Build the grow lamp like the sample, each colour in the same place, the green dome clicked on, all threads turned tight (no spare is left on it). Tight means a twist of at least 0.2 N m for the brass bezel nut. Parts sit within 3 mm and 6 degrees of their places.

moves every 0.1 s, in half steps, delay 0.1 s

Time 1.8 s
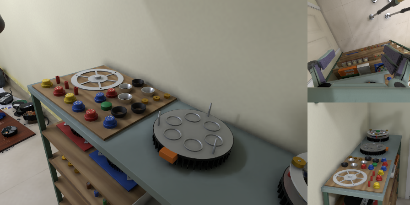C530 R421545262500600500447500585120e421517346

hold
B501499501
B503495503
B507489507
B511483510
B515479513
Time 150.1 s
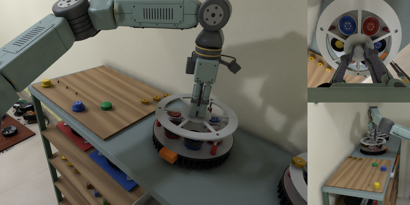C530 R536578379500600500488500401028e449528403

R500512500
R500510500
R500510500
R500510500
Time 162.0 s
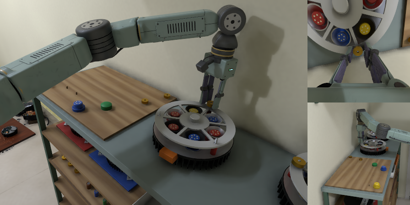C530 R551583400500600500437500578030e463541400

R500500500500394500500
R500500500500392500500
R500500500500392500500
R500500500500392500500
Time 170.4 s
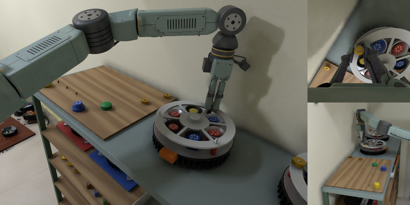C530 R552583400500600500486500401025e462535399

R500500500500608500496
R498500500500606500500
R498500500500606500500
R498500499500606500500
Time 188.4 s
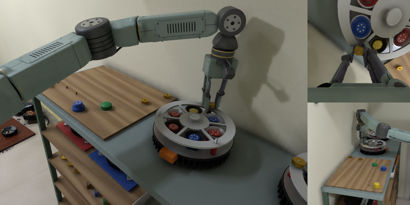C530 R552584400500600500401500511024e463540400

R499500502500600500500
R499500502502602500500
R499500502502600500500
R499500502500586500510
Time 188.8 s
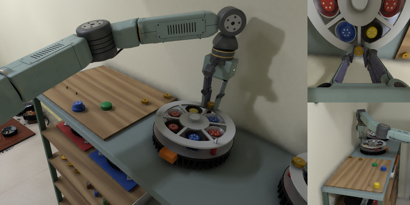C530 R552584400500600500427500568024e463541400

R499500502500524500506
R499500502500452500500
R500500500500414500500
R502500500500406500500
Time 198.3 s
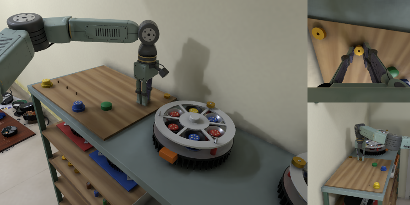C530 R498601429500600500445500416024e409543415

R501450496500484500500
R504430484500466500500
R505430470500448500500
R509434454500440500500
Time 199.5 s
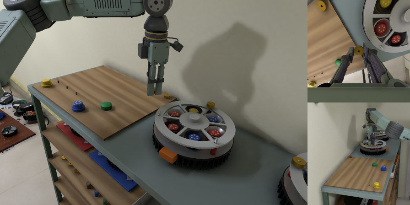C530 R504575400500600500542500409024e415526410

R517498421498438500500e534500498
R515508435498440500500e532512502
R511514452500444500500e523510502
R505510472500462500500
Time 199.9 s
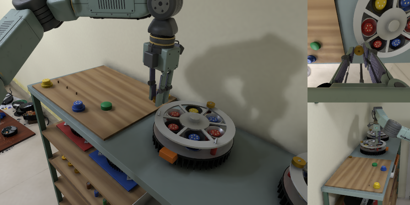C530 R508574384500600500576501436024e422526409

R502504491
hold
hold
R500502502
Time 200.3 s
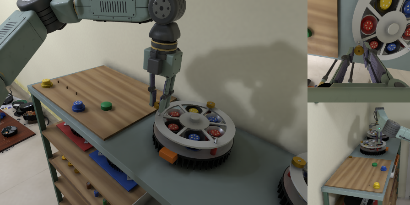C530 R508576380499600500586501449024e424526410

R503504505
R504506507
R504506509
R504508507
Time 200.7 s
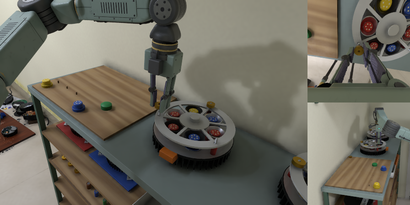C530 R509577381499600500586501449024e424527410

R503508505
R503510505
R501508504
R500508502
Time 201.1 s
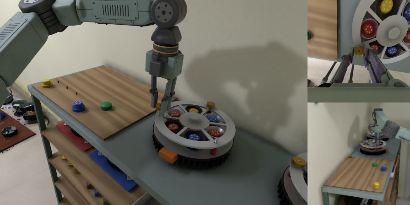C530 R510578383499600500586501449024e425528410

R500510500
R500512500
R500512500
R500510500
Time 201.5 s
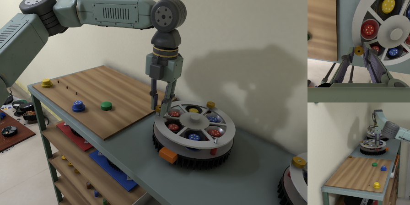C530 R510581383499600500586501449024e425529410

R500512500
R500512500
R500510500
R500500500
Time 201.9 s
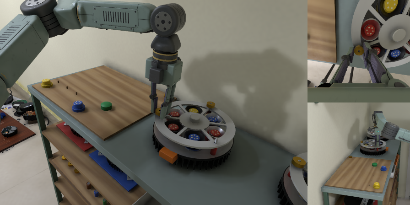C530 R510583383500600500586500449024e425530411

hold
hold
hold
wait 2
R500500500500544500500
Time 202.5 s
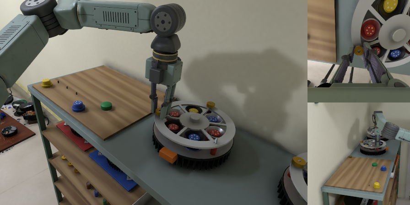C530 R510583383500600500586500449024e425530411

R500500500500588500500
R500500500500608500500
R500500500500608500500
R500500498500606500500
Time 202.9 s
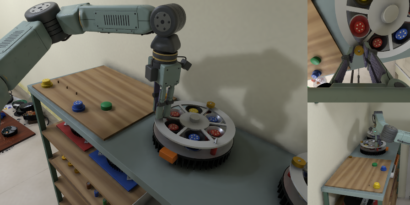C530 R510583383500600500542500409024e426534412

R500500498498608500500e503518505
R500500498498610500500e500506502
R500500498500608500500
R500500498500610500500e498496499
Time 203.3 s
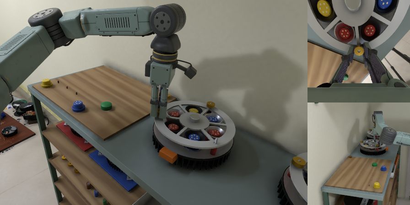C530 R510583383500600500456501410024e427539414

R498500499498608500500
R498500499500606502500e500506502
R498500499500608502500e500492498
R498500499500610502500
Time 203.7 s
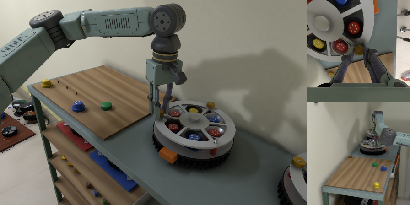C530 R510583383500600501409500458024e427540414

R498500499499610502500e498498500
R498500499499608502500e498492499
R498500499500610500500
R496500499500608500500e498494499
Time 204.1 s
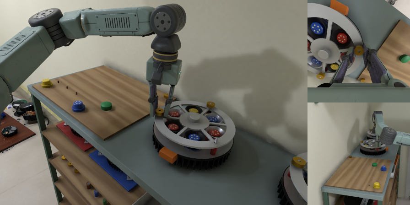C530 R510583383500600500407500536024e427539413

R496500499500608502500
R496500499500606502500e500500500
R496500501500610502500e498494499
R498500500500608502500
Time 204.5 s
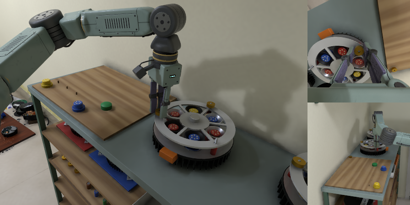C530 R510583383500600500469500595024e427539413

R498500500500592502510
R498500500500518500506e498500500
R498500500500438500500
R498500500500394500500
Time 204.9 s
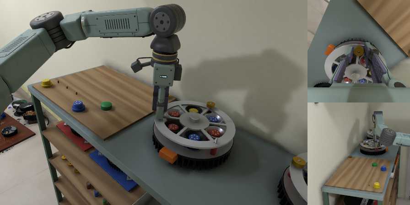C530 R510583383500600500494500600030e427540414

R500500500500388500500
R500500500500386500500
R500500500500388500500e490458486
R500500500500386500500e494474491
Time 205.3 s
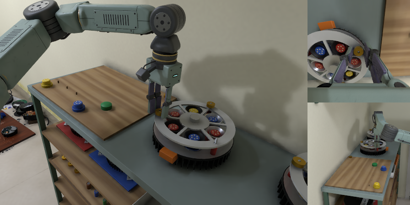C530 R510583383500600500424500565030e425533412

R500500500500386500500e497490497
R500500500500388500500e498494499
R500500500500388500500e500500500
R500500500500388498500e498502500
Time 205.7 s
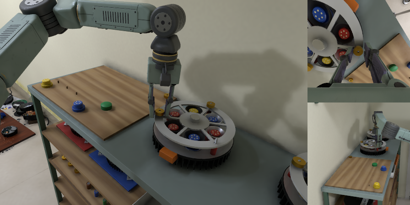C530 R510583383499600500401499487030e424529411

R502500500500388498500e500506502
R500500500500386500500e500494498
R500500500500386500500e502504501
R500500500500386500500e500500500
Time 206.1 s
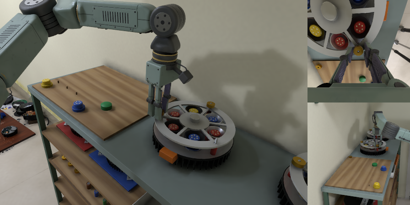C530 R510583383500600500441500419030e424529411

R500500500500386500500e503510503
R500500500500386500500
R500500500500388500500e500500500
R500498500500388500500e500500500
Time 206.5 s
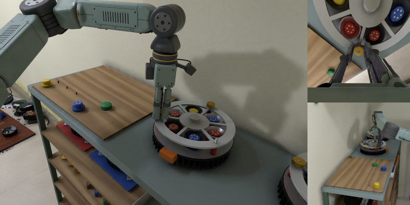C530 R510583383500600500520500402031e424529411

R500500500500388500500e500506502
R500500500500384500500e500502500
R500500500500386500500e500496498
R500500500500388500500e500500500
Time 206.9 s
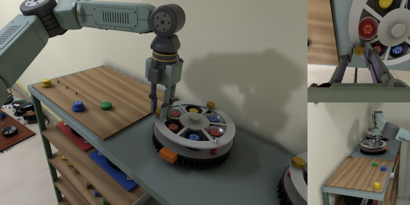C530 R510583383500600500590500457031e424529411

R500500500500386500500e500498500
R500500500500384500500e502506501
R500500500500388500500
R500500500500388500500e496474491
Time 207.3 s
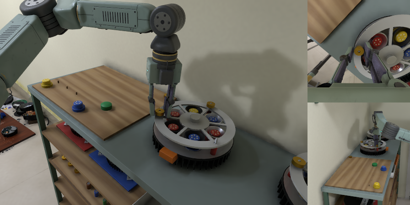C530 R510583383500600500596500528030e424530411

R500500500500394500500
R500500500500430500500
hold
hold
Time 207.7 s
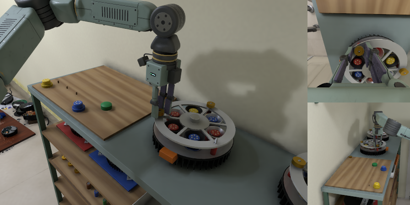C530 R510583383500600500563500578030e423524409

hold
R500500500500546500492
R500500500500592500500
R500502500500612500500e508546516
